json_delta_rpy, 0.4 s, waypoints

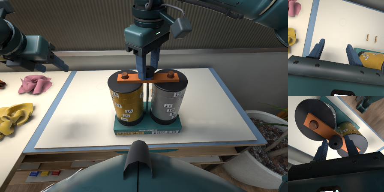R 399 -25 276, 1 -1 -100, -77 64 -1, 46. L 439 265 264, 54 0 -84, 0 -100 0, 60. Base. Head -2 47. Camera 109 -3 481, 68 -2 -73, -3 -100 0

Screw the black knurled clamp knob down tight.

{"right": {"position": {"x": 0.8, "y": -0.9, "z": -1.0}, "rotation": {"roll": 0.0, "pitch": 0.0, "yaw": -0.2}, "grip": 0.24}, "left": {"position": {"x": -0.2, "y": -0.2, "z": 0.0}, "rotation": {"roll": 0.3, "pitch": 0.1, "yaw": -0.2}}, "base": {"forward": -0.5, "left": 0.0, "turn_left": 0.0}, "head": {"pan": 0.1, "tilt": 0.0}}
